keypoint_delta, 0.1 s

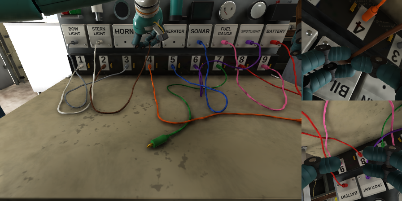R 345 61 310, 0 74 68, -93 -25 27, 25, tips 0 -21 129, 12 21 131, -12 21 131. L -8 60 532, 1 65 76, -83 42 -35, 0, tips 0 8 129, 12 -9 131, -12 -2 129. Base. Head 0 29. Camera 191, 0 48 88, 100 0 0

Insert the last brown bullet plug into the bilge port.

R500500501496499500504501498t500500500i500501500m500500500 L500498510501499501501499501t500484488i500513492m500512493 B500500500
